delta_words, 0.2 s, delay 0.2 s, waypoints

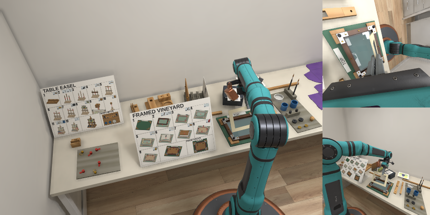R 408 1070 1057, 16 83 -53, 15 -55 -82, 1. Base. Camera 2008, -5 70 71, 100 6 0

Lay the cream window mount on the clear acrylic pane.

R right 10 down 11 near 2 tipnear 1 ccw 3 close 1 B500500500
